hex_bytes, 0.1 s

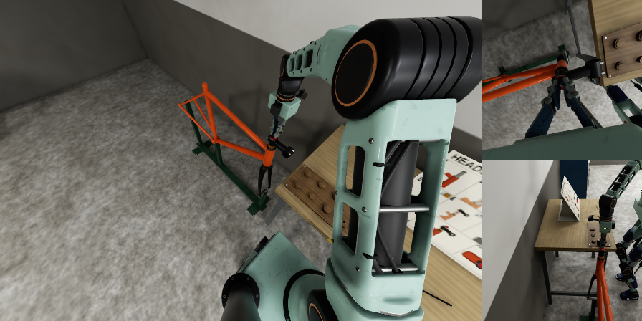R 154 534 481, 0 100 0, 64 0 -77, 9. Base. Camera 684, 0 85 53, 100 0 0

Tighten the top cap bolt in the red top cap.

8008008007F87FAAD7FFF800800800
